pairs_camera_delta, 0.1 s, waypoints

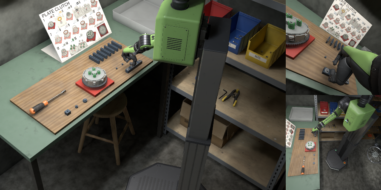R -77 -175 2211, -4 73 68, -71 -50 49, 7, tips 17 30 107, 18 61 108, 6 43 74, -10 40 66. Base. Camera 2317, 4 -73 -69

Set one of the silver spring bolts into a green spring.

position x=+0 y=-1 z=+0 rotation rx=+0.1 ry=-0.4 rz=-0.6 grip=-3 thumb thumb_x=+0 thumb_y=+3 thumb_z=-2 index index_x=+0 index_y=-4 index_z=-2 middle middle_x=+0 middle_y=+0 middle_z=-3 ring ring_x=+0 ring_y=+0 ring_z=-3 | base forward=+0 left=+0 turn_left=+0.0
